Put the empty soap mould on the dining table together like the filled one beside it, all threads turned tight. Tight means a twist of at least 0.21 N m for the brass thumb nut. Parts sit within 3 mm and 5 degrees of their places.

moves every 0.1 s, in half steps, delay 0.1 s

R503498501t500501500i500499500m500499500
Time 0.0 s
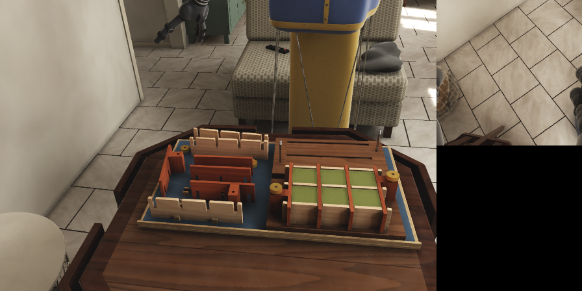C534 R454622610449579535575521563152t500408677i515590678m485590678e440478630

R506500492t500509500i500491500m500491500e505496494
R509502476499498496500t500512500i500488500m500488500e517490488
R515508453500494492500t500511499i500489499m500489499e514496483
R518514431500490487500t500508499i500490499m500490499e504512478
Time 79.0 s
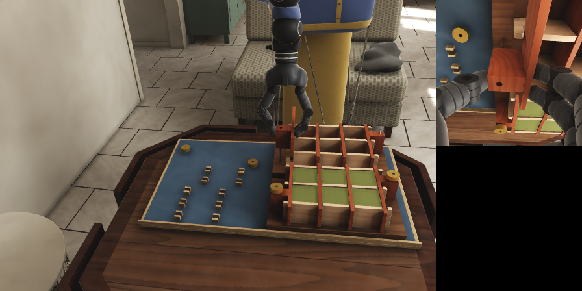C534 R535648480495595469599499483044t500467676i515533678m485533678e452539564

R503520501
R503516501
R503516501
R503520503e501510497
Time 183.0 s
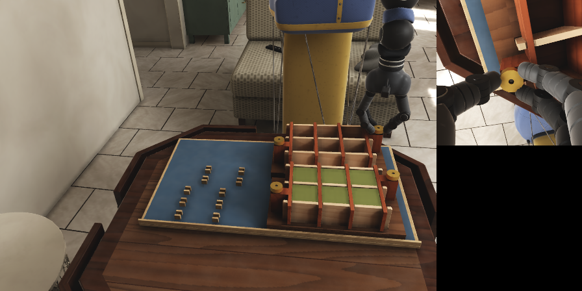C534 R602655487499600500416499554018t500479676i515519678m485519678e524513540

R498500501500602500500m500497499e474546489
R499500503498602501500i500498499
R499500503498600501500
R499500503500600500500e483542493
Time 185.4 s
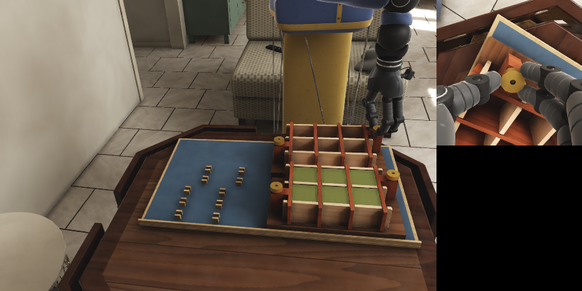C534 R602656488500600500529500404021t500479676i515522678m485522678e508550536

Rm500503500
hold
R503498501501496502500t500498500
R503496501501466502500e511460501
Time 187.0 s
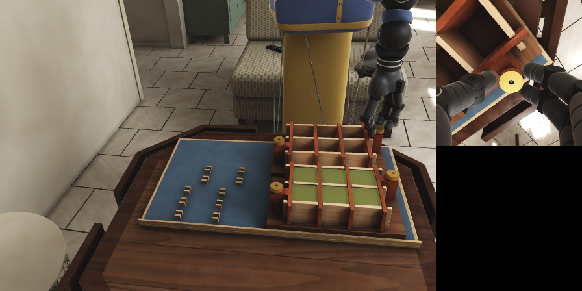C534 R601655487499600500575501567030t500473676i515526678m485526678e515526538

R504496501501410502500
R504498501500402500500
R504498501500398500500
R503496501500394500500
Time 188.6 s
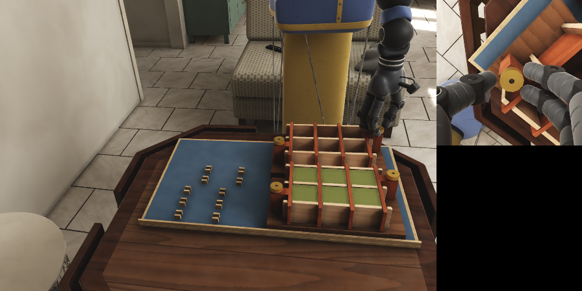C534 R602655488499600500420499440030t500473676i515526678m485526678e543494548

R499498503501426502500
R501498504500468500500
hold
hold
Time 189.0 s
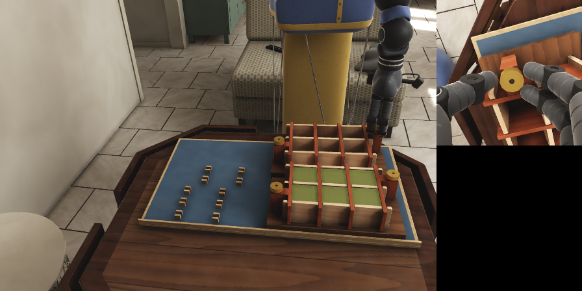C534 R602656488499600500453499412030t500473676i515526678m485526678e550489550

R504500501500536500500e450542474
R504500501500566500500t500503500i500496500m500495500e405574458
R498500501500552500500t500504500i500495500e427562468
R498498501t500504500m500495500
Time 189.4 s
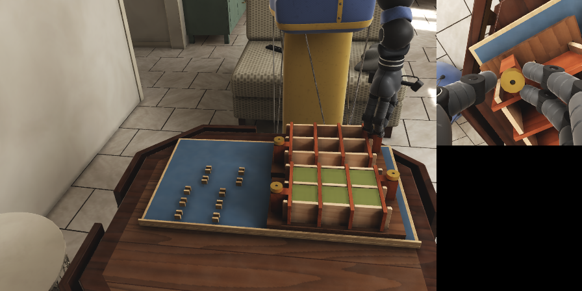C534 R602656488499600500430500429027t500475676i515524678m485523678e540496546

Rt500504500i500496500m500497500
Rt500504499i500497499m500497499
Rt500510496i500492497m500492497
R503498501500508500500t500513494i500488495m500488495e491516492
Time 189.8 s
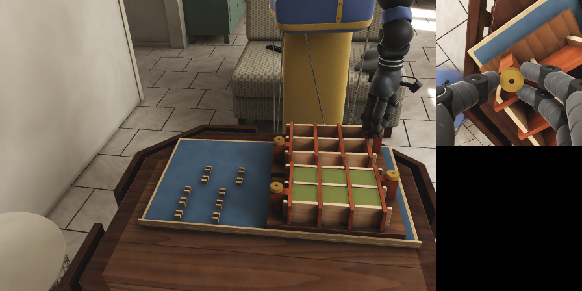C534 R602656488499600500427499431021t500478676i515522678m485521678e537499545

R502498499500544500500t500511496i500490496m500490496e461548481
R504498499499582498500t500511496i500489496m500489496
R502498499499602498500t500512496
R502498499500606500500i500489497
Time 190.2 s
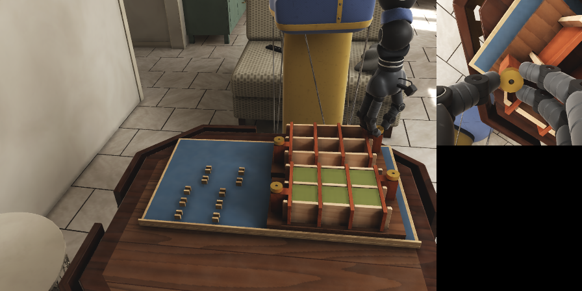C534 R602656488500600500406500466019t500478676i515520677m485519677e529506543

R504498499500606500500
R502498499498606501500
R502498499498606501500e479546488
R500498500500604500500
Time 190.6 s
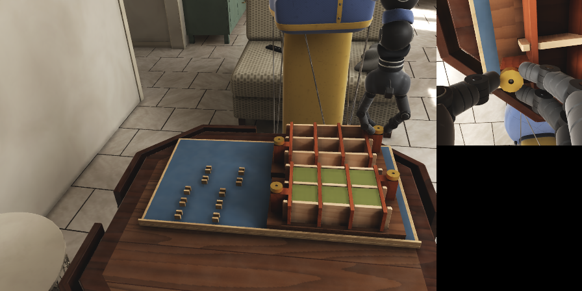C534 R602656487499600500406500534019t500478676i515520678m485519677e522516540

R500498500500604500500t500511496i500491497m500491497
R500498500500606500500e481546491
R498498501500600500500m500492498e487534493
R498498501500594500500t500510496e494522495
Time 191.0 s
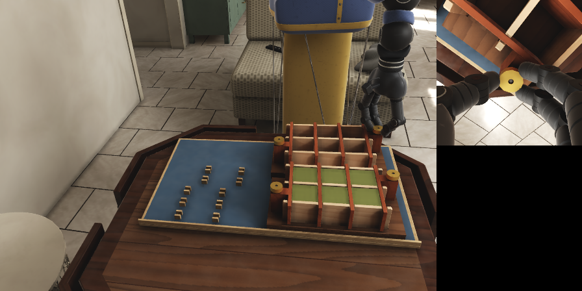C534 R602656487500600500466500594019t500478676i515520678m485519677e517525538

R498498501498588501500t500512496i500490497m500490497
R499498503498590501500t500520492i500485494m500484494
R499500503500596500500t500522490i500482493m500482493e486542494
R497500503500600500500t500523490i500482493m500482493
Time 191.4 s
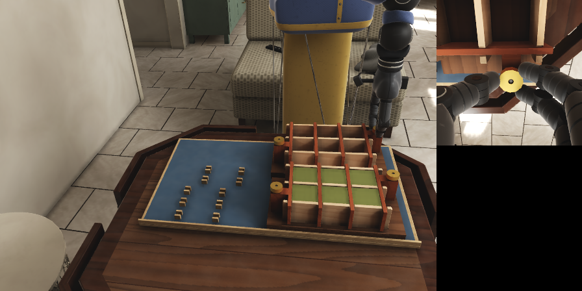C534 R602656487499600500532500595018t500479676i515520678m485519678e514530537

R497498505500600500500e488538495
R500498506500600500500
R500498506500600500500
R499500504499586503500e497530497
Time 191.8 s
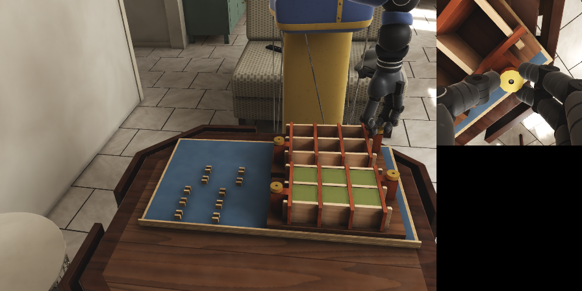C534 R601656487500600500583500556018t500479676i515520678m485519678e511538536

R499498504501548502500
hold
hold
R501498504498540501500
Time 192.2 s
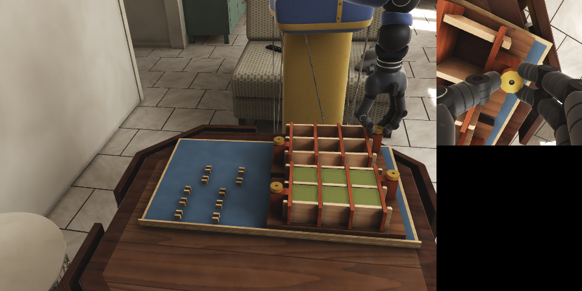C534 R601656487499600500598500519017t500480676i515519677m485519678e510542536

R502498506498578501500
R501498504500564500500e499520498
R503498501500526500500i500486494m500479492
hold
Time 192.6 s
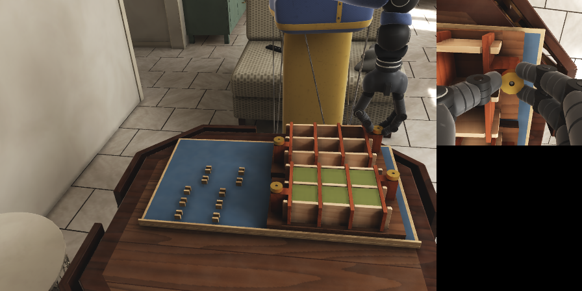C534 R601656488500600500598500482015t500481675i515516677m485520678e508545536

hold
R503498501501526502500e513474500
R503498501500548500500e520450502
R503498501500536500500
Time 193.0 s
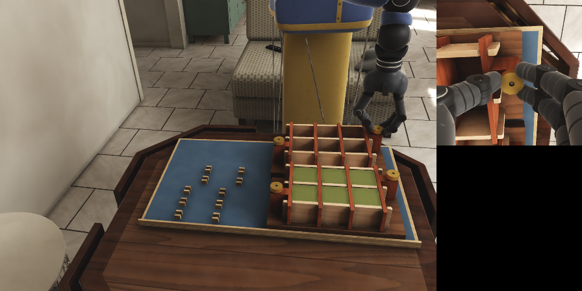C534 R601656488499600500596501474015t500480675i515516677m485520678e509543536

R501496502500514500500i500488495e506488500
hold
hold
Rt500516494i500491497m500483494
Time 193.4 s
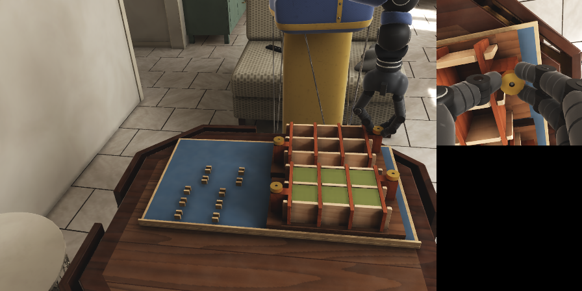C534 R601656488499600500591500459015t500480675i515515676m485521678e511537537

Rt500505498i500497499m500494498
Rt500499500i500501500m500501500
Rt500498500i500502500m500502500
Rt500497500i500503500m500503500
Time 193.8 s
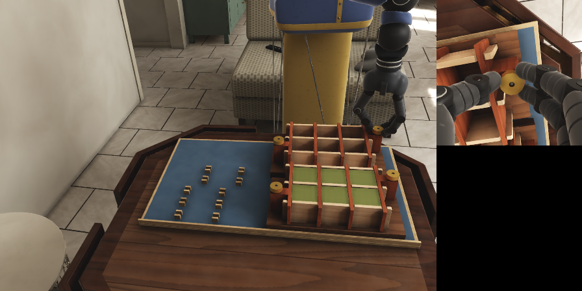C534 R601656488499600500591501459019t500479676i515517677m485522679e511537537

Rt500496500i500504500m500504500
Rt500493500i500509500m500506499
Rt500495501i500511501
R503498501i500507501m500502500
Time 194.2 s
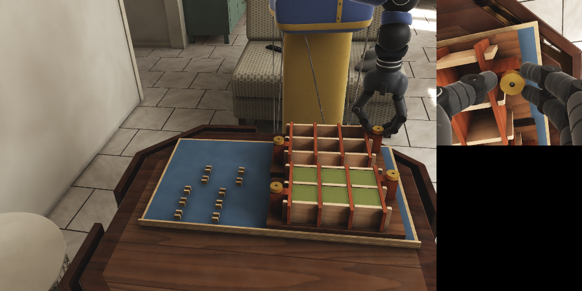C534 R601656488499600500591501458030t500473676i515523677m485527678e511537537

hold
Rt500499500m500499500
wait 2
Rt500499500
R501494502
R503478501t500499500e509472503
R501458504498500501500e507448508
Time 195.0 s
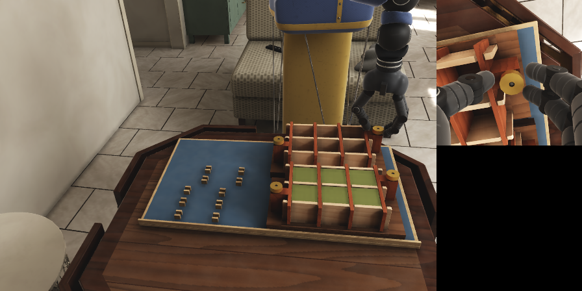C534 R601656488499600500591501458035t500471676i515528678m485528678e511537537

R498430515489500497500e474438518
R494412529479500492500e437442528
R485414547472500490500e419446536
R484428557472500490500
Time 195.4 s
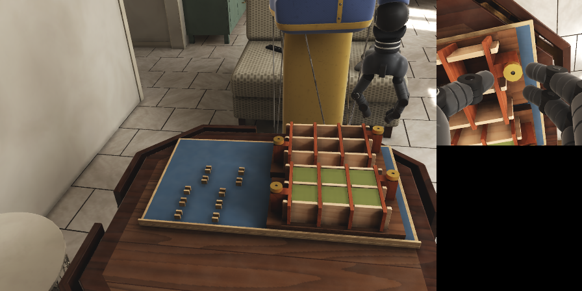C534 R600643490502600492591495459036t500470676i515528678m485528678e505524541

R488450548479500494500
R495470531488500495500
R500486515
hold
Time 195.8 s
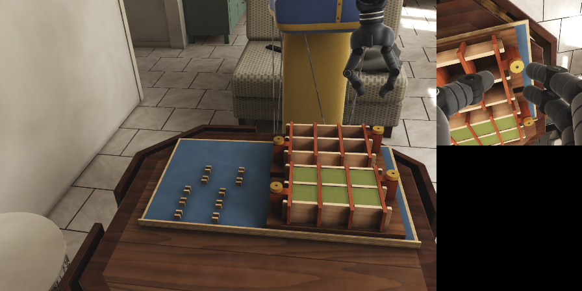C534 R598631500507597475590483461036t500470676i515528678m485528678e492517547

hold
hold
hold
hold
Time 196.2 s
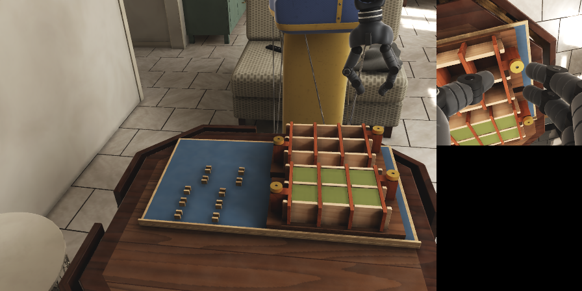C534 R597631500507597475590483460036t500470676i515528678m485528678e492516547

hold
hold
hold
hold
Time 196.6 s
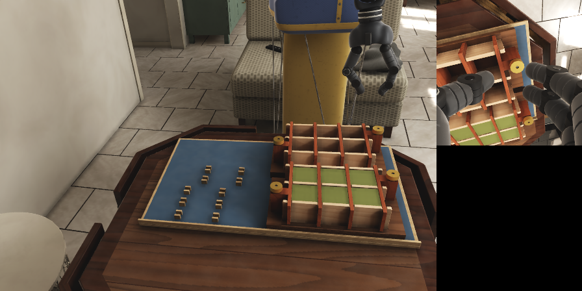C534 R597631500507597475590483460036t500470676i515528678m485528678e492516547

hold
hold
hold
hold
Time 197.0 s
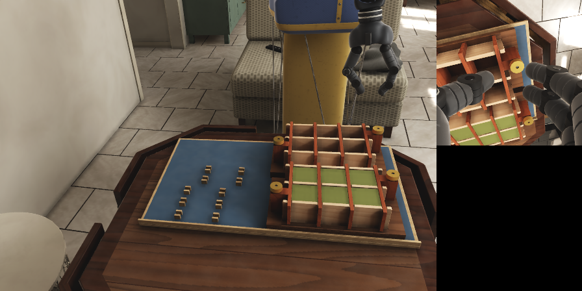C534 R597631500507597475590483460036t500470676i515528678m485528678e492516547

done
